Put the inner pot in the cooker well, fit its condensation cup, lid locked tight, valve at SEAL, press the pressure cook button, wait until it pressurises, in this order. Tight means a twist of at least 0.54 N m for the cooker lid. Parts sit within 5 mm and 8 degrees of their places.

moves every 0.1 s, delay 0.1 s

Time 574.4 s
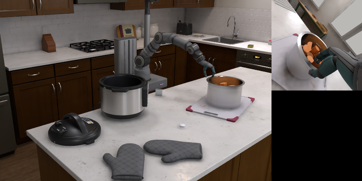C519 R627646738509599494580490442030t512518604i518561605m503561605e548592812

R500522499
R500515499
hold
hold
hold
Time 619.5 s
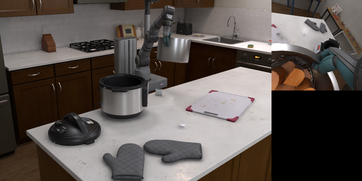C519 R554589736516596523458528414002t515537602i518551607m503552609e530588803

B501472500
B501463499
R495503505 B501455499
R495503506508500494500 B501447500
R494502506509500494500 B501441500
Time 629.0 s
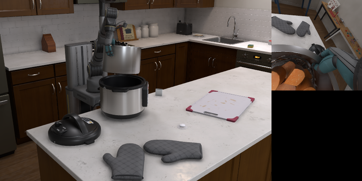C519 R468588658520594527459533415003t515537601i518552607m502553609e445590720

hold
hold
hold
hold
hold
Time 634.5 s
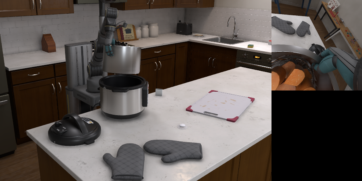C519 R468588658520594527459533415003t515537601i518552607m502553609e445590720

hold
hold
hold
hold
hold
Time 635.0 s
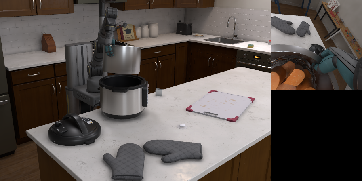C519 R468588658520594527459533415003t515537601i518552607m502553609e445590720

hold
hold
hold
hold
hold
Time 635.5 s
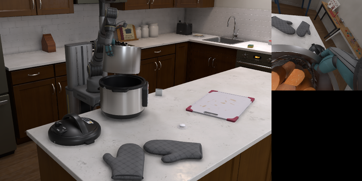C519 R468588658520594527459533415003t515537601i518552607m502553609e445590720

hold
hold
hold
hold
hold
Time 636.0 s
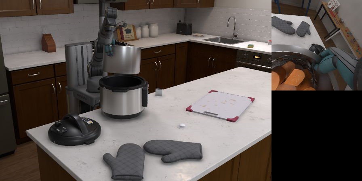C519 R468588658520594527459533415003t515537601i518552607m502553609e445590720

hold
hold
hold
hold
hold
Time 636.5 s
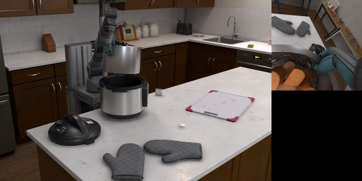C519 R468588658520594527459533415003t515537601i518552607m502553609e445590720

hold
hold
hold
hold
hold
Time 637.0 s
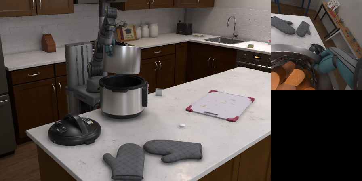C519 R468588658520594527459533415003t515537601i518552607m502553609e445590720

hold
hold
hold
hold
hold
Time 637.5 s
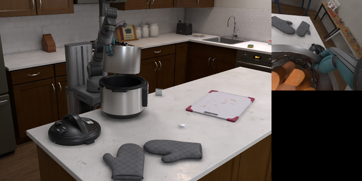C519 R468588658520594527459533415003t515537601i518552607m502553609e445590720

hold
hold
hold
hold
hold
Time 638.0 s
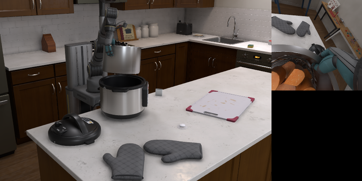C519 R468588658520594527459533415003t515537601i518552607m502553609e445590720

hold
hold
hold
hold
hold
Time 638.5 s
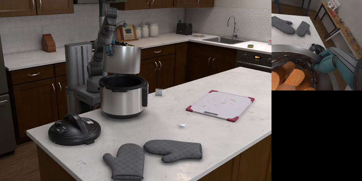C519 R468588658520594527459533415003t515537601i518552607m502553609e445590720

hold
hold
hold
hold
hold
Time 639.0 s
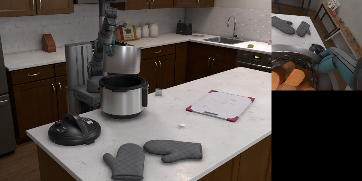C519 R468588658520594527459533415003t515537601i518552607m502553609e445590720

hold
hold
hold
hold
hold
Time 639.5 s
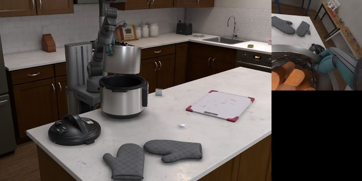C519 R468588658520594527459533415003t515537601i518552607m502553609e445590720

hold
hold
hold
hold
hold
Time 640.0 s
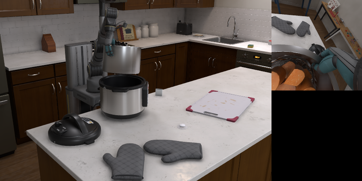C519 R468588658520594527459533415003t515537601i518552607m502553609e445590720

hold
hold
hold
hold
hold
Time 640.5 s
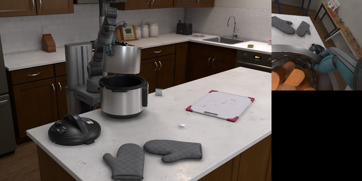C519 R468588658520594527459533415003t515537601i518552607m502553609e445590720

hold
hold
hold
hold
hold
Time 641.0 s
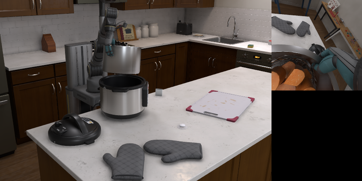C519 R468588658520594527459533415003t515537601i518552607m502553609e445590720

hold
hold
hold
hold
hold
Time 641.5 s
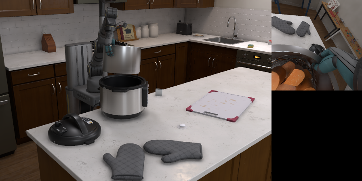C519 R468588658520594527459533415003t515537601i518552607m502553609e445590720

hold
hold
hold
hold
hold
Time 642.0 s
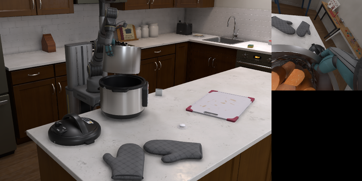C519 R468588658520594527459533415003t515537601i518552607m502553609e445590720

hold
hold
hold
hold
hold
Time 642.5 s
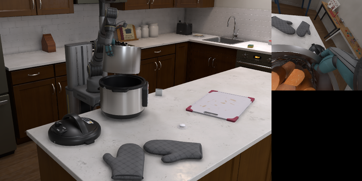C519 R468588658520594527459533415003t515537601i518552607m502553609e445590720

hold
hold
hold
hold
hold
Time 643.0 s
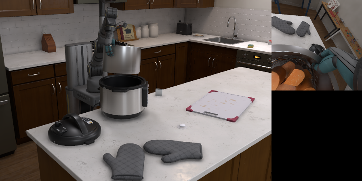C519 R468588658520594527459533415003t515537601i518552607m502553609e445590720

hold
hold
hold
hold
hold
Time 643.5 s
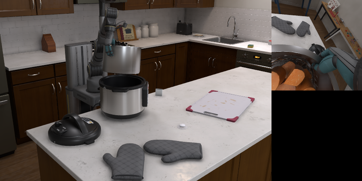C519 R468588658520594527459533415003t515537601i518552607m502553609e445590720

hold
hold
hold
hold
hold
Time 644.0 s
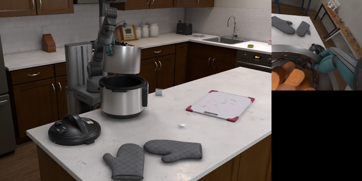C519 R468588658520594527459533415003t515537601i518552607m502553609e445590720

hold
hold
hold
hold
hold
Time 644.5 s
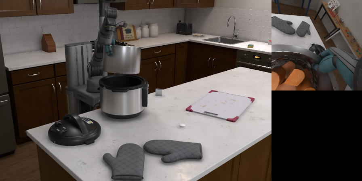C519 R468588658520594527459533415003t515537601i518552607m502553609e445590720

hold
hold
hold
hold
hold
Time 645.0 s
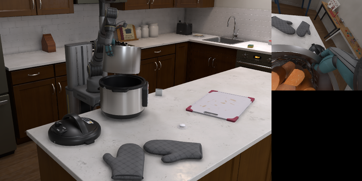C519 R468588658520594527459533415003t515537601i518552607m502553609e445590720

hold
hold
hold
hold
hold
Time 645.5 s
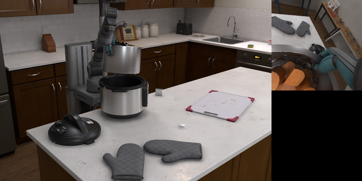C519 R468588658520594527459533415003t515537601i518552607m502553609e445590720

hold
hold
R495508512
R495514517
R495520521
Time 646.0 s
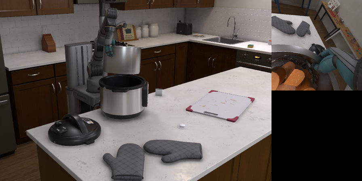C519 R468590658520594528459534415003t515537601i518552607m502553609e444588722

R497518520
R498519512
R498517507
R498516504
R498513503
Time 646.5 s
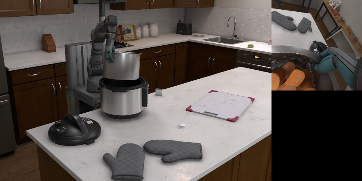C519 R467600664520594528460534415003t515537601i518552607m502553609e438577740

R498507502
hold
hold
hold
hold
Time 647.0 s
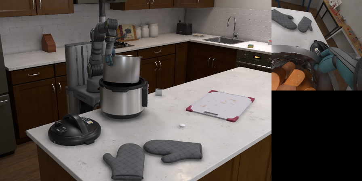C519 R467604664520594527459533415003t515537601i518552607m502553609e437576743

hold
hold
hold
hold
hold
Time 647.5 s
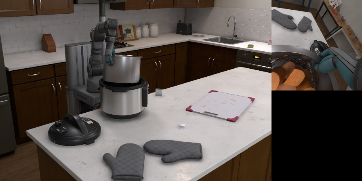C519 R468604664520594528459533415003t515537601i518552607m502553609e437576743

hold
hold
hold
hold
hold
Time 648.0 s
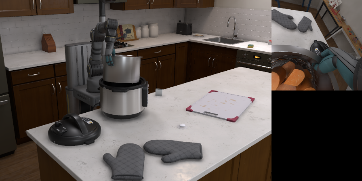C519 R468604664520594528459534415003t515537601i518552607m502553609e437576743

hold
hold
hold
hold
hold
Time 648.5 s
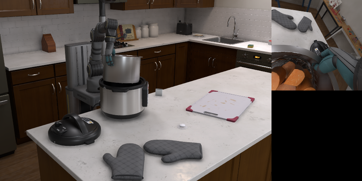C519 R467604664520594528459533415003t515537601i518552607m502553609e437576743

hold
hold
hold
hold
hold
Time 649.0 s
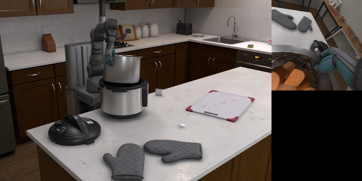C519 R468604664520594528459533415003t515537601i518552607m502553609e437576743

hold
hold
hold
hold
hold
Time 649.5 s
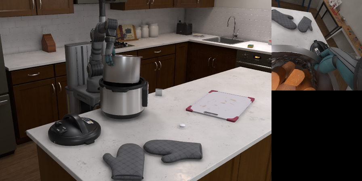C519 R468604664520594528459533415003t515537601i518552607m502553609e437576743

hold
hold
hold
hold
hold
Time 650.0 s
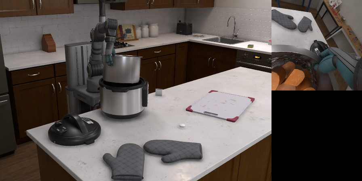C519 R468604664520594528459533415003t515537601i518552607m502553609e437576743

hold
hold
hold
hold
hold
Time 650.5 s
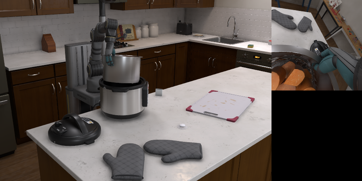C519 R468604664520594528459533415003t515537601i518552607m502553609e437576743

hold
hold
hold
hold
hold
